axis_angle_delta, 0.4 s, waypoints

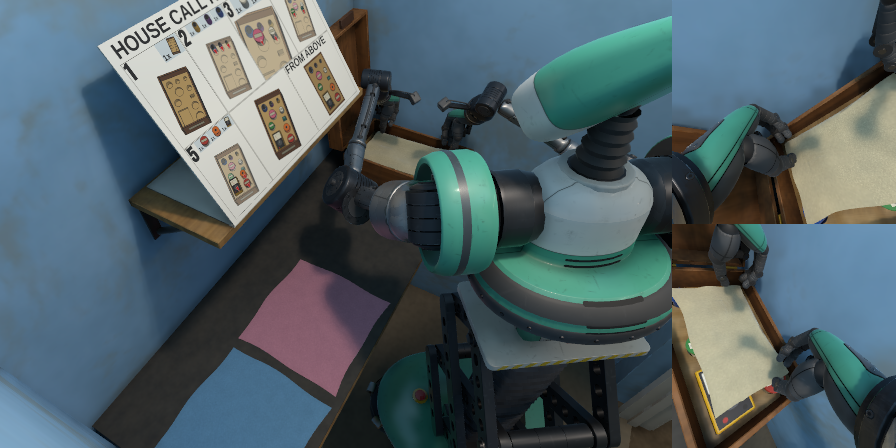R 540 27 111, -9 12 -99, 100 1 -9, 24, tips 15 27 124, 24 67 125, 6 66 125, -10 40 66, -21 39 60. L 655 187 108, 0 10 -100, -85 52 5, 24, tips 15 -27 125, 24 -67 125, 7 -66 125, -10 -40 66, -22 -39 60. Base. Camera -401 409 912, 65 -4 -76, -9 -100 -3

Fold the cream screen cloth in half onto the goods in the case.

right position: -0.4 0.3 2.4; rotation: -0.01 -1.00 0.01 2.9; thumb: 0.0 0.0 0.0; index: 0.0 -0.1 0.1; middle: 0.0 0.0 0.0; ring: 0.0 0.0 0.0; little: -0.1 0.0 0.0
left position: 0.6 -0.4 2.5; rotation: -0.38 -0.92 0.04 11.5; gripper: 2.5; thumb: 0.0 0.1 0.0; index: 0.0 0.0 0.0; middle: 0.0 0.0 0.0; ring: 0.0 0.0 0.0; little: 0.0 0.0 -0.1
base: 0.0 0.0 0.0
